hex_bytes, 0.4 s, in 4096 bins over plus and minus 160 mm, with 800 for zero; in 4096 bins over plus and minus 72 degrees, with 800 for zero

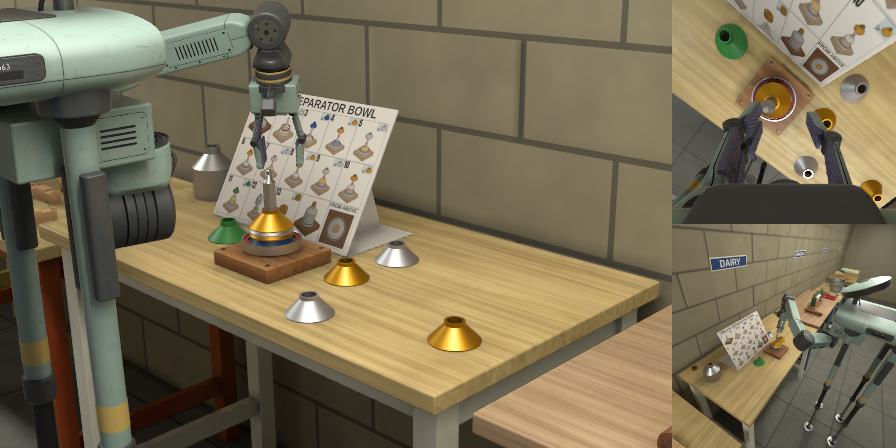R -112 431 1760, 2 98 21, 99 0 -11, 58. Base. Camera 645, -1 31 95, 100 3 0

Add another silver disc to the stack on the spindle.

7D0C2598E7F778F80684A800800800
